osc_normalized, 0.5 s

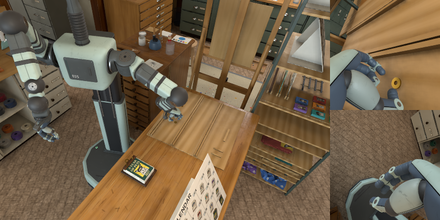R 405 -44 263, 0 51 -86, 1 -86 -51, 14, tips 12 25 105, 20 52 105, 6 52 105, -8 34 55. L -25 474 22, 1 1 -100, 42 -91 0, 18, tips 14 -18 90, 14 -61 92, 5 -36 62, -8 -34 55. Base. Camera 917 500 1048, -70 -7 -71, -15 99 4

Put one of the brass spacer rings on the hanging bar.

[0.000, 0.000, 0.000, 0.000, 0.000, 0.000, 0.64, 0.000, 0.000, 0.000, 0.000, 0.000, 0.000, 0.000, 0.000, 0.000, 0.000, 0.000, 0.000, 0.009, 0.003, -0.075, 0.000, 0.000, 0.000, 0.56, 0.000, 0.000, 0.000, 0.000, 0.000, 0.000, 0.000, 0.000, 0.000, 0.000, 0.000, 0.000, 0.000, 0.000, 0.000]
